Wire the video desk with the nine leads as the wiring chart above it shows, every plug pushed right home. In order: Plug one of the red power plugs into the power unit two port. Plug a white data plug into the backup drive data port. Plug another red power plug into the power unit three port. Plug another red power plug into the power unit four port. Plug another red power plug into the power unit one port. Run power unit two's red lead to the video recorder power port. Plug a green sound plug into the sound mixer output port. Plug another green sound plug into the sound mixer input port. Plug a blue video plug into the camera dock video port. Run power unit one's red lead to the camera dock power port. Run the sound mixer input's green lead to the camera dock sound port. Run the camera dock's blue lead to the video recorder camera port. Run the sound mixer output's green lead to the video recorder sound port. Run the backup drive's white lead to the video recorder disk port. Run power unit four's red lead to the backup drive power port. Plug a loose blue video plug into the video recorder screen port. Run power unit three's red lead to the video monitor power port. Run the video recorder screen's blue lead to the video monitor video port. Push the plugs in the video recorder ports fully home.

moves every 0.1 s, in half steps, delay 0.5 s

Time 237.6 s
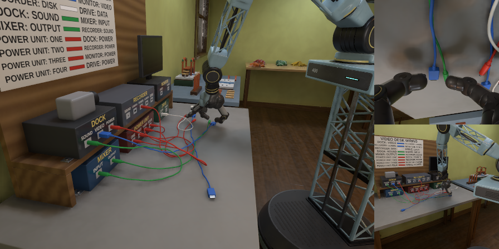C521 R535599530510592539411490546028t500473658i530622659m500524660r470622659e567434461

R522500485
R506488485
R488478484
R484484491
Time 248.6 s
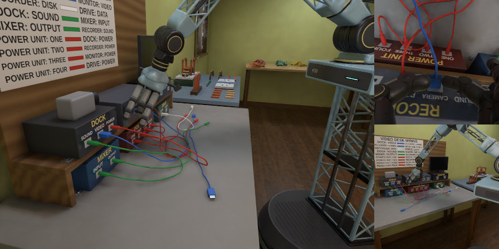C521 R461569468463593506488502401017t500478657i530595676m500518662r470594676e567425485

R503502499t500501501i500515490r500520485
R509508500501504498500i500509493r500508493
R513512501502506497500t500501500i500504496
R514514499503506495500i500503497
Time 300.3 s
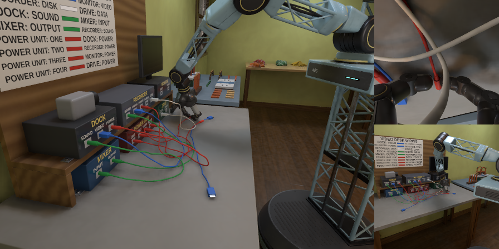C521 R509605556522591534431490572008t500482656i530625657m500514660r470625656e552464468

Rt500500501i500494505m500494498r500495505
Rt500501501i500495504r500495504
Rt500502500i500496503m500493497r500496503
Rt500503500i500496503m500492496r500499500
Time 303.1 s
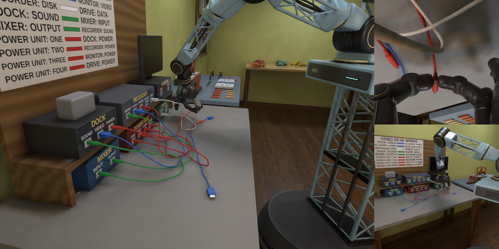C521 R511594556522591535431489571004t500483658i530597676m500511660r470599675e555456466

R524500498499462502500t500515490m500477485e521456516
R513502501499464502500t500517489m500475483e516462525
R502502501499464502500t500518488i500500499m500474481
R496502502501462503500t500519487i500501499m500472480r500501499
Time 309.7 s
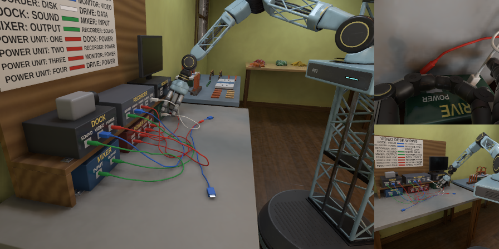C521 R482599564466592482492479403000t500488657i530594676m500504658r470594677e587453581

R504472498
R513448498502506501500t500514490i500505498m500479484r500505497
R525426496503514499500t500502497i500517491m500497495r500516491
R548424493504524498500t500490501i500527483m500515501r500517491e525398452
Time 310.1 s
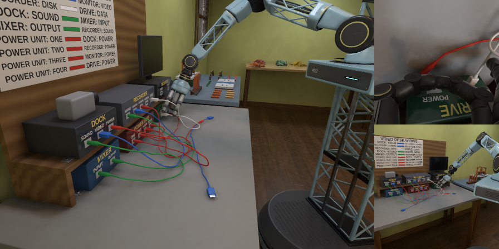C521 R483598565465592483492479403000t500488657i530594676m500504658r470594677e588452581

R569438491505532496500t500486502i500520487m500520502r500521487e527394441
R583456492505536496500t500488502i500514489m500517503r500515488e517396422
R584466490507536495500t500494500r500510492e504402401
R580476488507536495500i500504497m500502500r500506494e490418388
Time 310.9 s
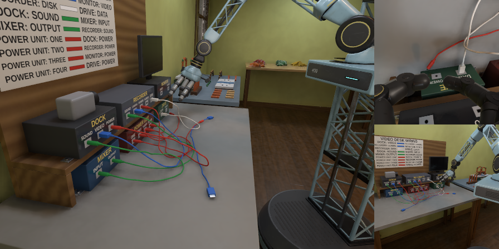C521 R502578563464593498463484409024t500475658i530623658m500523660r470621660e595419562

R527506493507536492500r500503497e464494406
R517512494505538491500r500503497e460506413
R507514495505538491500r500503497e457514418
R499518495505536491500r500503497
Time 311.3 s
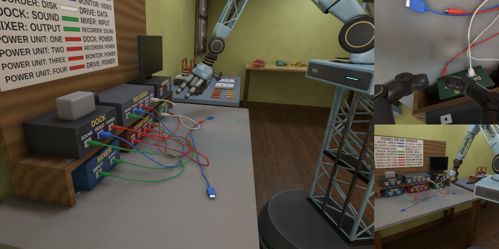C521 R516575561468594510440488421025t500475657i530625657m500523660r470619662e591408540

R493520496505536491500
R488522498503538490500r500505496
R481522496502536492500
R479520497502536492500r500506495
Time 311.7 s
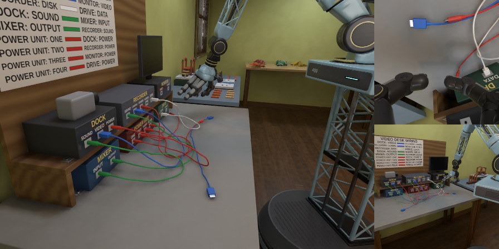C521 R521577560477595519421493440024t500475658i530625657m500522660r470617664e585408523

R478518499502536492500r500505496
R480516498502536492500r500504496
R483512497500536493500
R488508498500536493500r500502498
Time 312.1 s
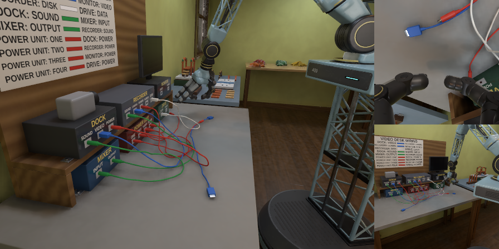C521 R519580560487596525408498460024t500475658i530625657m500522660r470617663e578412515

R491504500500536493500
R494504499500536493500
R496504500497536494500
R496510502497536494500
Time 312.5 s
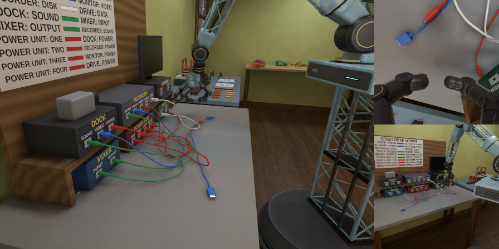C521 R515584560501596528401504489024t500475658i530625657m500522660r470623658e570421509

R494522503497536494500
R487534502497528494500
R484546504498518496500
R486538504498510499500
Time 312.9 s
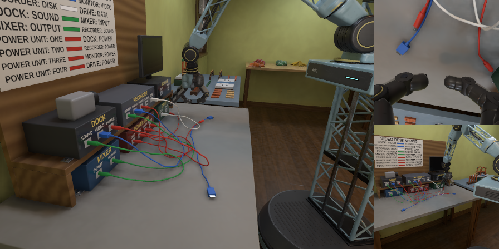C521 R514585559512596526401509513024t500475658i530625657m500522660r470624657e567425508

R495518501
hold
R502498501
hold
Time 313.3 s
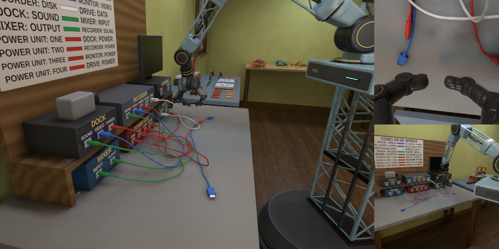C521 R512590560522596520407514535024t500475658i530625657m500522660r470624657e562433510

R500512500
R502528501
R511532504
R525522509
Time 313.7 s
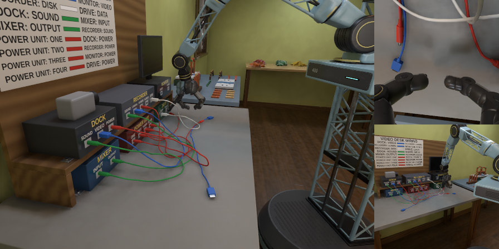C521 R511594560522596519408514538024t500475658i530625657m500522660r470624657e560438512

R536508514
R541502517
R546500512
R553500507
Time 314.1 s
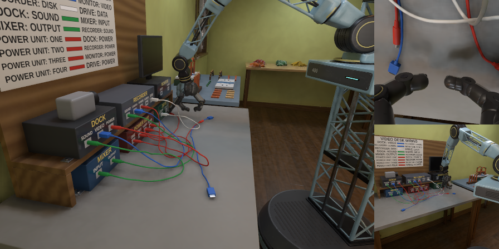C521 R511599560522596519408514538024t500475658i530625657m500522660r470624657e558441512

R556498502
R558498499
R557500493
R555500488
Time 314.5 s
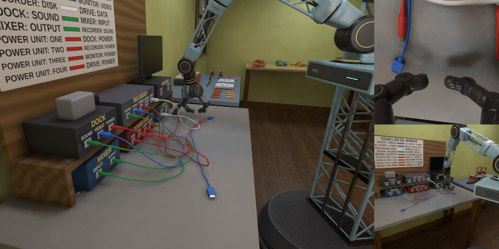C521 R520600563522596519408514538024t500475658i530625657m500522660r470624657e560438514

R555498485
R555496485503500499500
R529484489509502505500m500499500
R491468495516504512500t500504499i500498501m500494498r500497502
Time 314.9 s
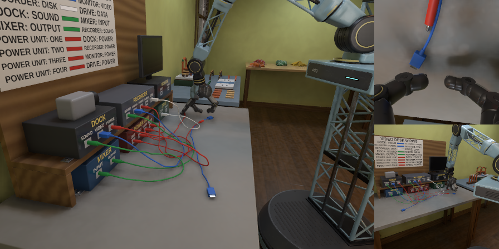C521 R532600563522596519408513537024t500475658i530625657m500522660r470624657e563433514

R453472501518506513500t500508496i500495504m500488494r500493506
R426492501517510510500t500501500i500501499m500499500r500501499
R413510503514514508500t500499501m500504502
R409514501514514508500t500498502
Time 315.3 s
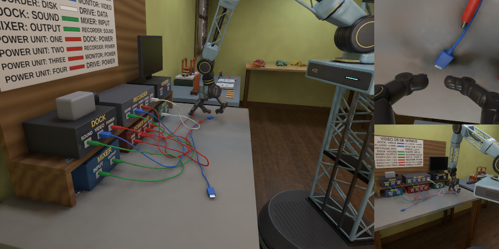C521 R542598560520596521408511538024t500475658i530625657m500522660r470624657e565428509

R417512501514514508500m500503502
R425512499512512507500m500501501
R447508500509508505500
R477502501
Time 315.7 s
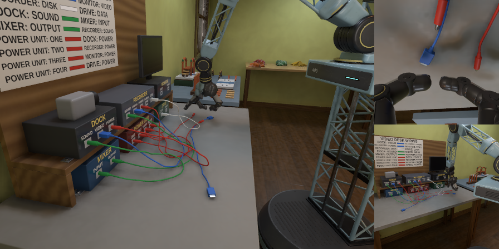C521 R528596561515594531411499546016t500478657i530624658m500518658r470623658e562432497

hold
R502500501
hold
hold
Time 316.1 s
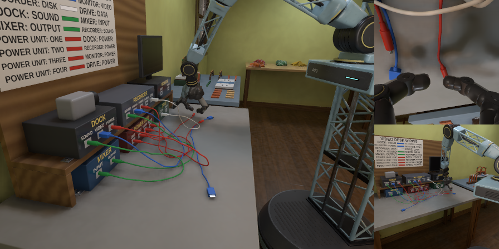C521 R514598561514592537415492553020t500477658i530624657m500521660r470624657e558440491

R501502503500490500500
R501502505500480500500
R502504508500472500500
R501506510499466502500
R501512510499466502500
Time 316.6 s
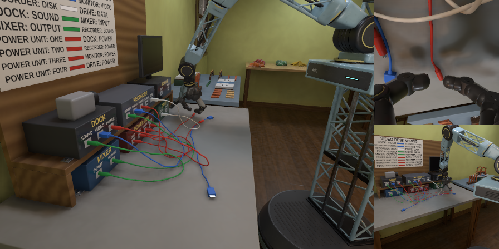C521 R512598561513592538416491553020t500477658i530624657m500521660r470624657e557443489

R502516508500470500500
R502528504500482500500
R502536501500492500500
R501528503
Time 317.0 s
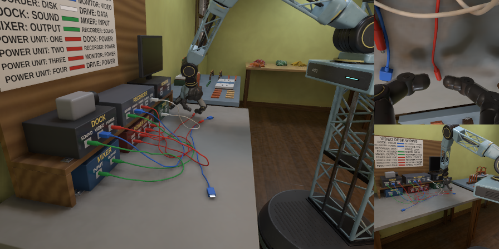C521 R512599563508592539408491539020t500477658i530624657m500521660r470624657e557441491

R500514500t500502500m500498500
R498512499501500503500t500504502m500495500
R497512501t500503502m500495500
Rm500495500
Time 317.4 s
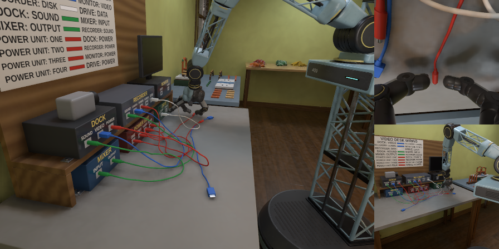C521 R513603564500592540403491522020t500477658i530624657m500521660r470624657e556443493

R497512501t500501502m500495500
Rm500495500
Rt500501502m500495500
Rt500502502m500495500
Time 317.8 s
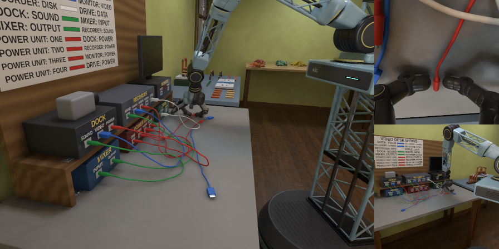C521 R513605564500592540403491521016t500479656i530624657m500519660r470624657e556444493

Rt500500501i500499500m500496498
Rt500507497i500494505m500485490r500495504
Rt500514493i500493506m500476482r500493506
Rt500516492i500492506m500473479r500492506
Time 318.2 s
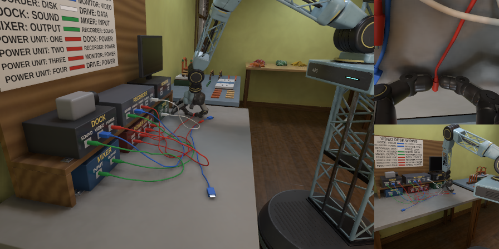C521 R513605564500592540403491521007t500482655i530624657m500513660r470624657e556444493

Rt500517492i500492506m500471479r500492506
Ri500492506r500492506
Ri500492506r500492505
Ri500492506r500492505
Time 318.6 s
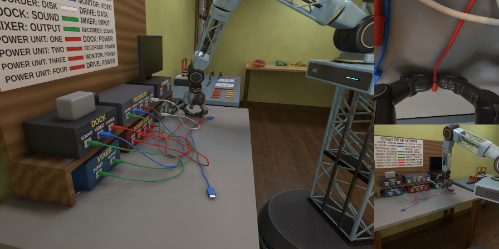C521 R513605564500592540403491521005t500482655i530621660m500511659r470622659e556444493

Rr500492505
Ri500492505r500492505
R497510501i500492505r500492504
R497504501i500492505r500491504
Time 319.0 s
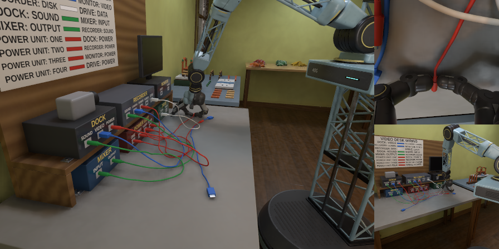C521 R513605564499592540403490521005t500482655i530617663m500510660r470613666e556444493

R499496502
R502484501t500517490i500492505m500471477
R504472500t500518489i500492505
R505458499t500517489i500492505m500473479r500499501
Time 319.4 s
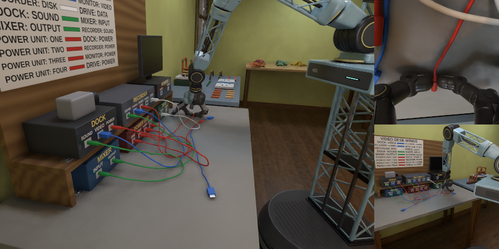C521 R513605564499592540403489521005t500482655i530615664m500510660r470602673e556444492

R505452499t500513492i500492505m500478484r500496502
R503466499t500510494i500492504m500482488r500493503
Rt500508496i500491504m500486491r500496502
Ri500491504r500500501
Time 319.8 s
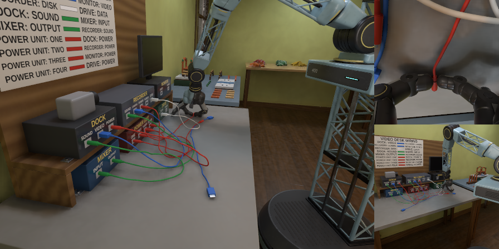C521 R513603564499592540403490521004t500482657i530609669m500510661r470595676e557441492

Ri500495503r500503499
hold
R500494500t500508495i500501500r500502499
R500478500497496501500
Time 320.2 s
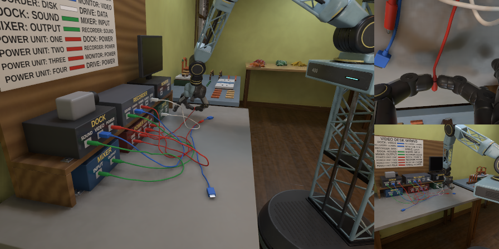C521 R513595564499592540403490521004t500482657i530600673m500510661r470592677e560435492

R503464499495488501500
R504460500492478502500t500510494m500485490r500501499
R504468500492468502500t500512493m500482488r500501499
R504476500492464502500t500514491m500479485
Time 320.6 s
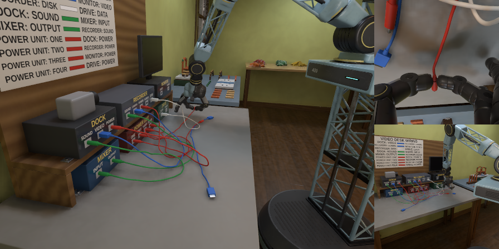C521 R513595564499592540403490521004t500482658i530593677m500510661r470592678e560436492

R504486500490462501500t500515490m500476483
R503492499490462501500t500517489m500473480
R503496499492464502500t500518487m500472478
R504498498493464500500
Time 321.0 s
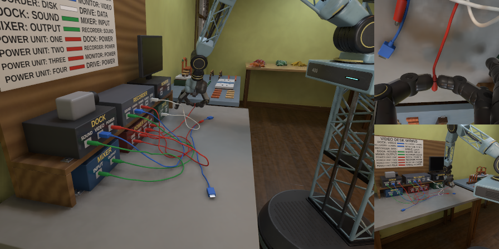C521 R514589564494593536401490510004t500482657i530594677m500510661r470593677e566425499

R503500499493462500500t500520487m500470478
R499502502491462500500
R495502501491462500500
R490500501494462499500
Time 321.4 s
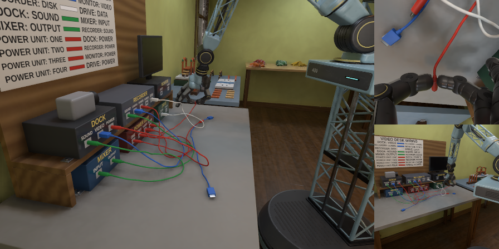C521 R514586563484595528402489483004t500483657i530594677m500510661r470594676e572419513

R483498502494462499500m500469476
R468494503495462501500t500520487m500467474
R458490506496462502500
R452486503500462504500
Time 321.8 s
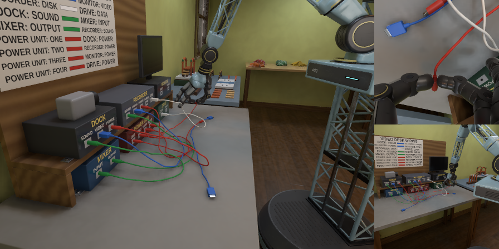C521 R514586563478596518410488458004t500483658i530594677m500510662r470594676e578417530

R453482501501464505500
R457482503500464507500
R461486503500462507500
R464492502502462508500
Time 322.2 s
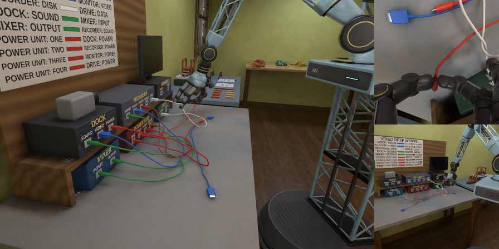C521 R509586563475596508426486435004t500484658i530594677m500511662r470594676e584419548

R465498501501464510500
R469506501500464512500
R473524503500466512500
R478554501500472512500
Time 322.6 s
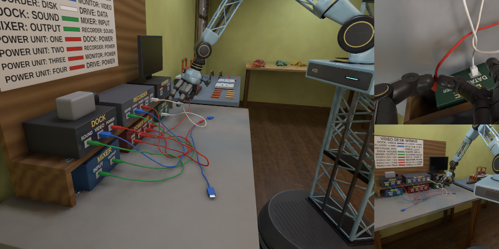C521 R500582563471596503444485419003t500484658i530594677m500511662r470594676e588422557

R484576500500482509500
R493574500499492506500
R497556501
R499528497
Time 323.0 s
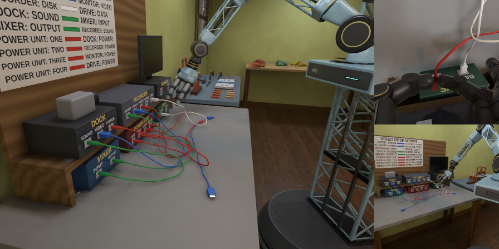C521 R492582563465593494472484405003t500484658i530594677m500511662r470594676e593432573

R501510498t500520487m500467474
Rt500517490i500498500m500472479r500498501
Rt500514492i500495502m500476484r500494503
R499500502501498498500t500511494m500481488r500495502
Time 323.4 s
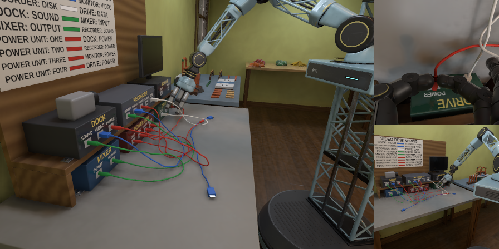C521 R489595563462592490484483403003t500484658i530594677m500510662r470594676e590443578

R494498503500496496500i500499500r500499500
R488498505499494495500i500502499r500502499
R484498504499494495500
R482498503i500503499r500503499
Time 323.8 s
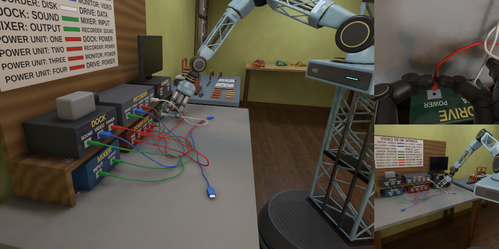C521 R489599563461591490484482403003t500484658i530592677m500510662r470593677e588445578

R485498503e501518510
R487500502r500502499e500514507
R489500503e498510503
R487498502i500501500e496506500
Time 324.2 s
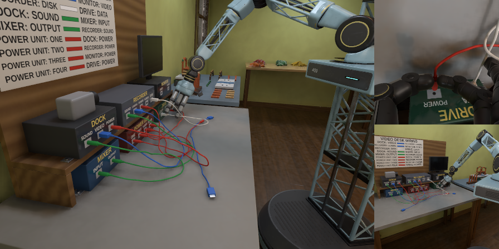C521 R488599564464593488487483402003t500484659i530591677m500510662r470591678e590450581

R487498502t500513492m500478485r500501500
R488496500t500515491m500475483
Rt500517489m500472480
R491498500t500519488m500470477
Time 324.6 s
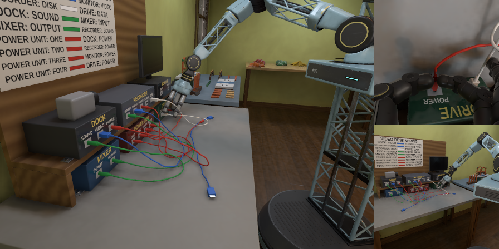C521 R485599564465593488488483402003t500484659i530594677m500510662r470593677e590452583

Rt500521486m500467474
hold
R493498500t500520486i500501499m500468475r500501499
R496498500t500513491i500510494m500479484r500510495
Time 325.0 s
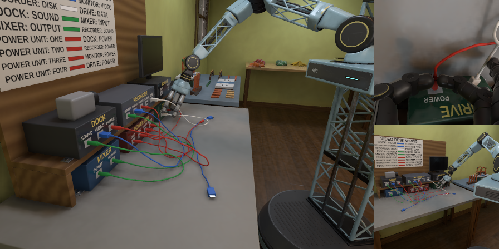C521 R484598565465593488488483402003t500484659i530595677m500510662r470595676e589453583

R499500502t500501497i500523486m500498494r500523486
Rt500494500i500522487m500509498r500522486
R498500499t500493500i500516489m500511498r500516489
Rt500494500i500510492r500510492
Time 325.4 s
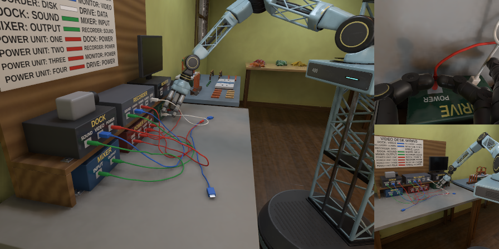C521 R484598565465593488487483402003t500484659i530595677m500510662r470595676e589453583

R501500498t500497500m500504501r500507494
Ri500505496
Ri500505496
Ri500503497m500499500
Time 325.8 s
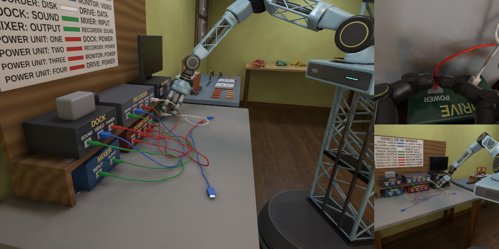C521 R484598565465593488488483402006t500483658i530614665m500512659r470613666e590453583

hold
R500502500501496503500t500501500i500502498
R498506499501486510500
R498512499502476517500t500503500i500502498m500497500
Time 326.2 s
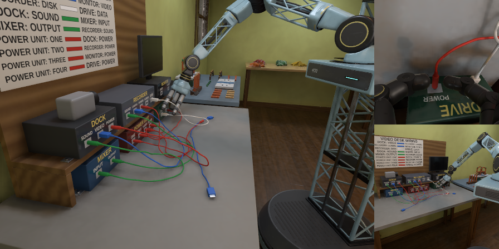C521 R484598565465593488488483402020t500477658i530623659m500521660r470624657e589452583

R497516501501472522500t500505500i500502498m500495500
R496514500501474519500m500495500
R497508501500486512500t500504500m500495500
Rt500504500m500495500
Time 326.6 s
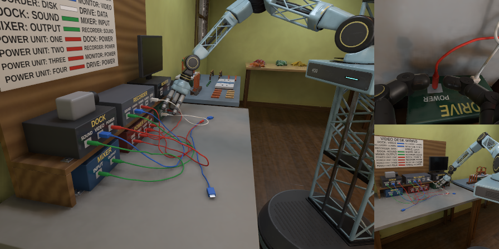C521 R483599564464592487490483402019t500477658i530622659m500520660r470625657e590454584

Rt500499500m500498499
R497500501t500507495i500501499m500486492r500497503
Rt500515490i500497502m500475483r500494505
Rt500519488i500493505m500470479r500493506
